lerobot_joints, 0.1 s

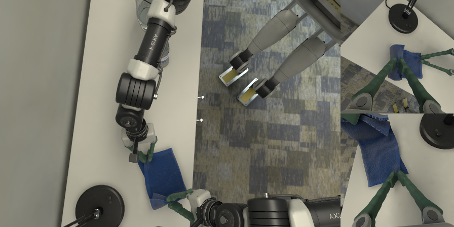R joints 126 6 -103 43 -51 21 78, 830 -30 22, 28 47 -84, 86 -51 0, 3. L joints 135 20 -105 62 -50 11 120, 846 130 101, 45 -35 -82, -38 -91 18, 4. Torso joints 367. Camera 741 -12 859, -9 -10 -99, -76 65 1
{"right_j1.pos": 125.7, "right_j2.pos": 5.8, "right_j3.pos": -102.7, "right_j4.pos": 42.8, "right_j5.pos": -50.6, "right_j6.pos": 21.1, "right_j7.pos": 77.6, "right_grip.pos": 3, "left_j1.pos": 135.1, "left_j2.pos": 19.6, "left_j3.pos": -105.1, "left_j4.pos": 62.0, "left_j5.pos": -50.3, "left_j6.pos": 10.6, "left_j7.pos": 119.9, "left_grip.pos": 4, "t1.pos": 366.6}

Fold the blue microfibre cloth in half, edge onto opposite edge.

{"right_j1.pos": 125.9, "right_j2.pos": 5.8, "right_j3.pos": -102.7, "right_j4.pos": 42.8, "right_j5.pos": -50.8, "right_j6.pos": 21.4, "right_j7.pos": 77.4, "right_grip.pos": 5, "left_j1.pos": 135.1, "left_j2.pos": 19.5, "left_j3.pos": -105.2, "left_j4.pos": 62.1, "left_j5.pos": -50.3, "left_j6.pos": 10.6, "left_j7.pos": 119.9, "left_grip.pos": 2, "t1.pos": 366.6}
